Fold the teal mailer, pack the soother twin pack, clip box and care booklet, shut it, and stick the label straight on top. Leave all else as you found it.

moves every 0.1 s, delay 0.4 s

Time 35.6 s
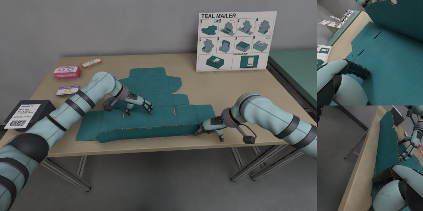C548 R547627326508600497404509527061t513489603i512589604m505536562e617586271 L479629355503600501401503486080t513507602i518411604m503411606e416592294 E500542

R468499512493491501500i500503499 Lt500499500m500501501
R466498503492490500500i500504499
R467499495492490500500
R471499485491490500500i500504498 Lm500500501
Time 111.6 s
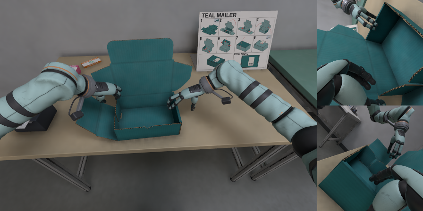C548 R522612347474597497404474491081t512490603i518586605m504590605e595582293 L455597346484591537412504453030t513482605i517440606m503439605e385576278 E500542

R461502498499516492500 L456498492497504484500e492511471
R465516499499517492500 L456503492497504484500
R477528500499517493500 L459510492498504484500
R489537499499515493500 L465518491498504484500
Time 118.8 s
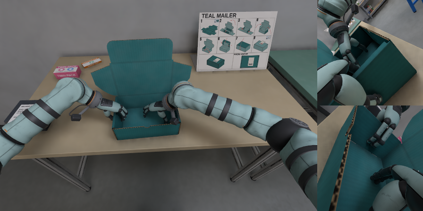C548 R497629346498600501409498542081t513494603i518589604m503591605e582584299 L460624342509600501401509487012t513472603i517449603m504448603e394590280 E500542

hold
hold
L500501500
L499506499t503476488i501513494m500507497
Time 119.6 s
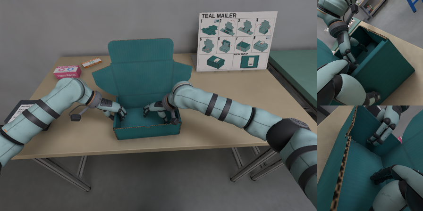C548 R497629346498600501409498542081t513494603i518589604m503590605e582584300 L460624342509600501401509487003t512468603i516452604m504452603e394590280 E500542

L499515500t502487495
Rt501500500 L499515500t502488496i499508498m500504499
L499515500
Rm502490502 Lt502489496
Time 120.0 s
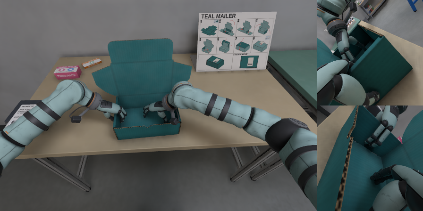C548 R497629347499600501409498542081t512495603i518589604m502591605e581584300 L459626342509600502401510487004t512467602i518451604m504450604e394591280 E500542

Rt502499500 Lm500503499
Lt502489496i500507497
Rm503489502
hold
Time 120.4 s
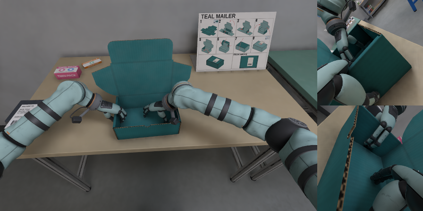C548 R497629347499600501409498542081t513495603i518589604m503591605e581584301 L459627343509600502401509487004t512467602i517451604m504450604e394591280 E500542

Li499507498
Rm503488502
Rt502499500 L499513499
hold
hold
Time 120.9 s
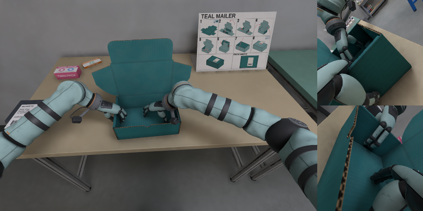C548 R497629347499600501409498542081t513495603i518589604m503591605e581584301 L459627343509600502401509487004t512467602i518451604m504450604e394591280 E500542

hold
Rm502488502
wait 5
Rm502487502
hold
hold
Rm502487502
Rm501487502
Rm501487502
Rm501487502
Rm502487503 Lt502491497i500506498
L499508500t501496499i500503499m500501500
L500501500t500501500i500499500m500499500
Rt499498501 L500483500500501496500t500501500i500499500m500499500
Rt499497500m501487502 L498460500501501491500t500502500i500498500m500498500
Rt498498500 L492450498501500489500t500502500i500498500m500498500
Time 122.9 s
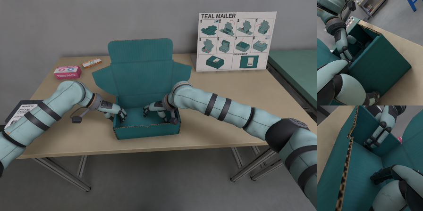C548 R497629347498600501409498542081t514494603i518589604m503590605e581584300 L459627343509600502401509487004t512467602i517450604m504450604e394591280 E500542

Rt499500500m500489502 L484455495501500489500t500505500i500496500m500496500
Rt499501500 L486476496501501492500t500509501i500494499m500494499
Rm500489501 L494498498t500509502i500495500m500495500
Rt499502500 L500510500t500508502m499496501
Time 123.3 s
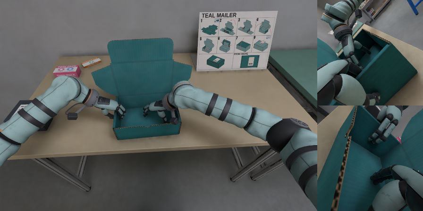C548 R497629346498600501409497542081t514492603i518589604m505588606e582584299 L459618342515599502402515488009t512469603i517448605m504447604e392588279 E500542

L501511500
Rt500503501m500490502 L501510500
L501512499
L501512500
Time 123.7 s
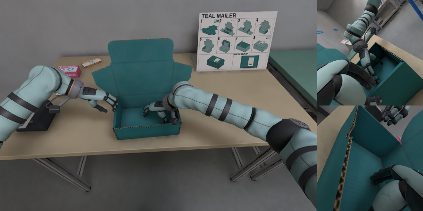C548 R497629346498600502409497542081t513492603i518589604m504589606e582584299 L454608341526597504404526489023t512477603i518441605m504440604e388585277 E500542

Rt500501500 Lt501501500
Li500501500m500501503
Rt501500499 Lm500502504
hold
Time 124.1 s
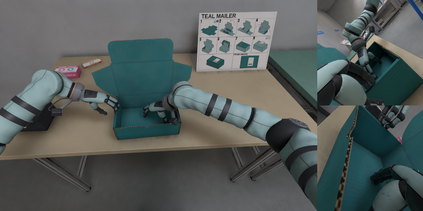C548 R497629347498600501409498542081t513494604i518589604m503590605e582584300 L454610341527596504404527489030t512481605i517439605m503438603e389587276 E500542

hold
L500511500i501501501m500501504
Rm501489501
Rt501501500
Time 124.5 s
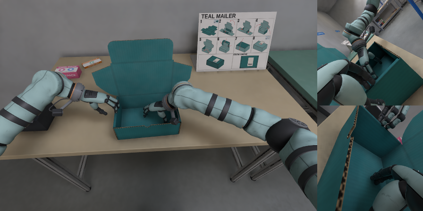C548 R497629347498600501409498541081t513493603i518589604m503590605e581584300 L454610342528596504405528489030t513482605i517439605m503439603e389588277 E500542

Rm502489501 L500512500498500503500m500501505
hold
Li500500499
Rt502500500
Rm501489502 Li499500499
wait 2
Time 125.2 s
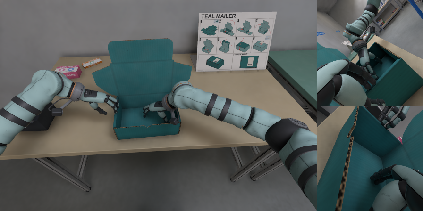C548 R497629347498600501409498541081t513493603i518589604m503590605e581584300 L454610342528596505405528489030t513482605i518440606m503439605e389587277 E500542

Rt501501501 Lm500500503
hold
Rm502489503
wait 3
R502508500 L501508500
R502509500 L501502500
Rm501489502 L501492500m500500502
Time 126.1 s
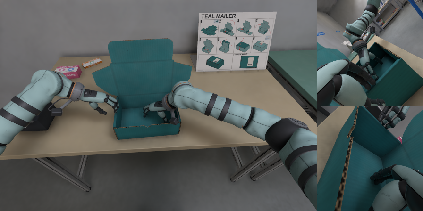C548 R497629347498600501409498542081t514494603i518589604m503590605e581584301 L454610342528596505405529489029t513482605i517440605m504439606e389587277 E500542

Rt500501500 L500480500499499502500
Rm500490502 L493470501499493503500m500500499
Rt499502500 L486467502498486504500m500500498
Rm499491502 L483467503498484504500m500500498
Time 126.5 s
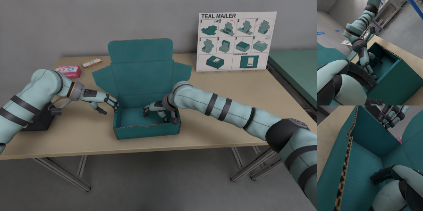C548 R497629347498600502409497542081t514493603i518589604m504589606e582584300 L454609342527596504405528489029t513482605i517440605m503440607e388587277 E500542

R502509498t498501500 L483468504498484504500
L483468505498483503500
L483468504499483503500
L483468504499484504500
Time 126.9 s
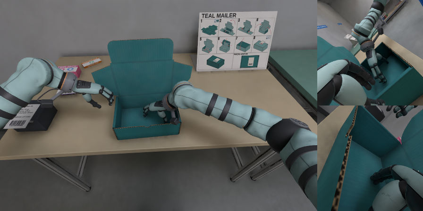C548 R497629347498600501409497541081t515493603i518589604m505589605e582584299 L451598342523597505405523478029t513482605i517440605m503440607e384579276 E500542

Rm500492502 L484470507498485504500
Rt498502500 L491479522499490502500
L497490538
Rm500492502 L500498543
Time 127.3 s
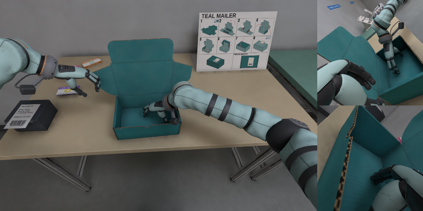C548 R497629347498600501409497541081t514492603i518589604m504589605e582584300 L443584344516598508413518454029t513482605i517440605m503440606e378567273 E500542

L501506538
Rm500493502 L501522523
L502538507
L503545498
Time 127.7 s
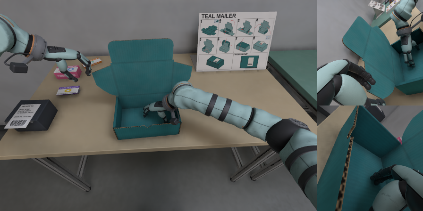C548 R497629347498600502409497541081t513493603i518589604m503589605e582584300 L438575353512599508421514441029t513482605i517440605m503440606e380560279 E500542

L504543492501500499500
L505528482505499494500
Rm500494502 L506511473509498489500e484527464
L509502472511499486500
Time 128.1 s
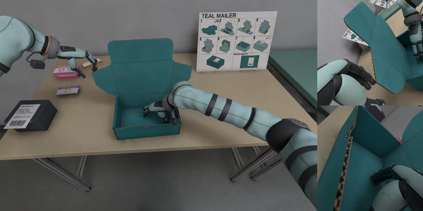C548 R497629346498600501409497541081t514493603i518589604m504589605e582584299 L438584363511599508420514441029t513482605i517440605m503440606e386565284 E500542

L514499477511499486500i501499501
L519497482511498486500
L522496486510498486500
L523493491506499491500
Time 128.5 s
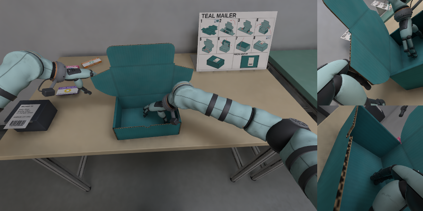C548 R497629346498600501409497541081t513493603i518589604m504589605e582584299 L440597356520597515423525441029t513482605i517440605m503440606e381576274 E500542

L524492495503499497500
Rm500495501 L525492499501499499500
L525493502500498499500i501497500
Rm500495502 L523494504
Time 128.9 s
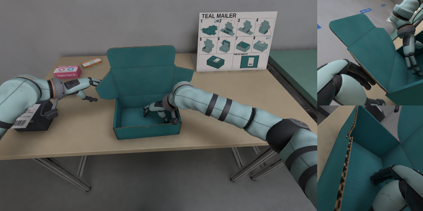C548 R497629347498600501409497541081t513493603i518589604m504589605e582584300 L448596348538587532433550445029t513482605i518440606m503440606e380588262 E500542

L520495505500499500500
L514497506i499500500m500497500
Rm500496502 L506499503i499501500
L490500495500501501500m500496500
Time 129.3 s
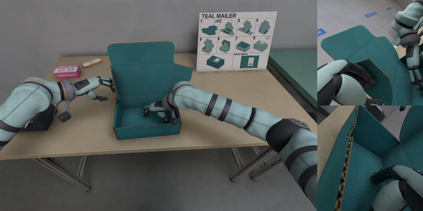C548 R497629347498600501409498542081t513493603i518589604m503589605e582584300 L457593348540585535436553445029t513482605i518441606m503440606e383589265 E500542

L476500487500502501500
L467501485500503500500
L465502485500503500500e484494472
L473504478m500501500
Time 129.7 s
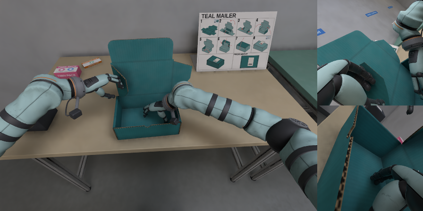C548 R497629347498600501409498542081t513493603i518589604m503589605e582584300 L463592349540585535437553444029t513482605i518439606m503441605e386590269 E500542

L483506471
L492504479
hold
Rm500496502
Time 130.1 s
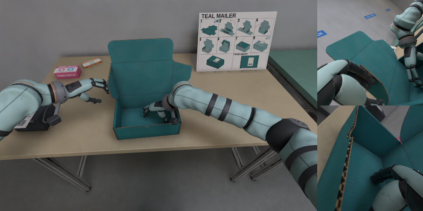C548 R497629347498600501409498541081t513493603i518589604m503589605e582584300 L450592343541585534435553446030t513482605i518439606m503438605e378587259 E500542

hold
Rt499501500
hold
hold
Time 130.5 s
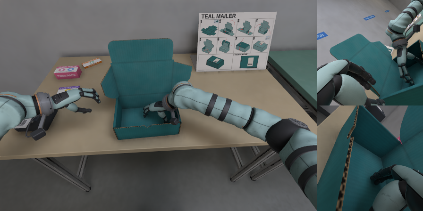C548 R497629347498600501409498541081t513494603i518589604m503589605e582584300 L445594335541585534434553447030t513482605i518439606m503439605e375586249 E500542

hold
hold
Rm500497502
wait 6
Rt500501500
hold
Rt499506503i500495501m500496501 L502499499499500500500t500502500i500498500m500498500
Rt499510502i500490501m500492500 L512502495495496504500t500507500i500493500m500493500
R502508499i500491501m500488500 L524505490490492507500t500513500i500488500m500488500e497486514
R502505499t500508501i500493501m500487501 L530505489489490509500t500517500i500484500m500484500e504493523
R501498499t500508501i500495501m500487501 L531505491489489509500t500518500i500482500m500482500e510500530
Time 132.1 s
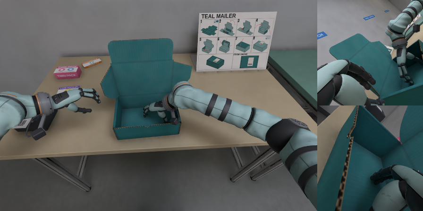C548 R497629347498600501409498541081t513494603i518589604m504590605e582584300 L445594335541585534434553446030t513482605i518439606m503439605e375586249 E500542

R503480497t500509501i500494501m500496501 L531506497488488509500t500517498i500486499m500483500e518503540
R506458495t501521500i500485500m500494501 L531507504488488509500i500490498
R509446495500500501500t502534495i499477498m500491500 L531506509489489509500
R511445496499501503500t500497500i500503500m500499500 L529506513489489509500
